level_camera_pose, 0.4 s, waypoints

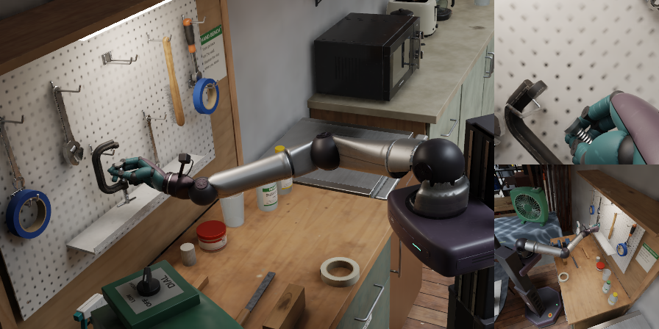R -420 800 1506, -94 -4 -34, -32 -26 91, 0, tips 17 56 118, 22 60 125, 5 41 120, -10 43 56, -22 42 51. Camera 1213, -4 47 88, 100 9 0
R395700626406496466468474591000t500500500i500500500m500500500r500500500l500500500

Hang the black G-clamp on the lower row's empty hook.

R395702627406496466468474591000t503522485i498481492m499492495r500499500l501499501
